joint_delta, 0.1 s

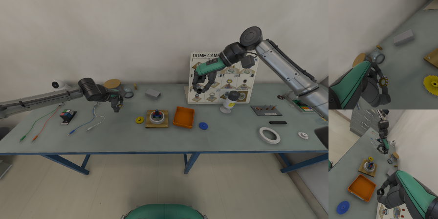R joints 80 43 -49 85 94 -83 -41, 592 -156 881, 0 1 -100, 25 97 1, 8, tips 15 31 125, 15 62 126, 7 45 63, -10 42 56, -22 41 51. L joints 97 59 -97 101 52 -52 55, 615 238 748, 1 0 -100, -100 4 -1, 17, tips 17 -24 107, 17 -69 108, 6 -44 67, -10 -41 60, -21 -40 54. Torso joints 142. Base. Head 0 32. Camera 203 0 1176, 68 0 -74, 0 -100 0

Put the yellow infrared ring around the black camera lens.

R501500501501500499501492t501512497i502489497m500500500r500500500l500500500 L528466488543489460548485t500498499i501504499m500500500r500500500l500500500 B500500500
